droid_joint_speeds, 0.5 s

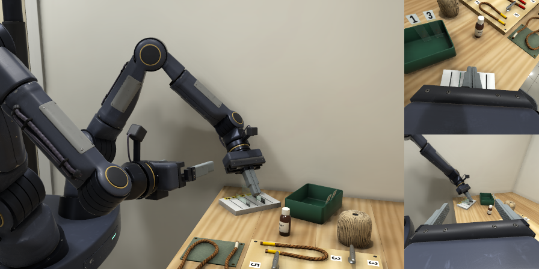R joints 12 11 -10 121 77 74 36, 426 -136 214, 39 92 -7, 92 -38 13, 110. L joints -18 34 -38 100 62 47 68, 557 173 57, 41 -56 -72, -80 -59 0, 0. Torso joints 475. Camera 622 -970 472, -18 96 -22, 98 19 0

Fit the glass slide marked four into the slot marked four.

[0.00, 0.00, 0.00, 0.00, 0.00, 0.00, 0.00, 0.00, -0.10, -0.12, 0.05, 0.28, 0.06, -0.18, -0.10, 1.00, 0.000]
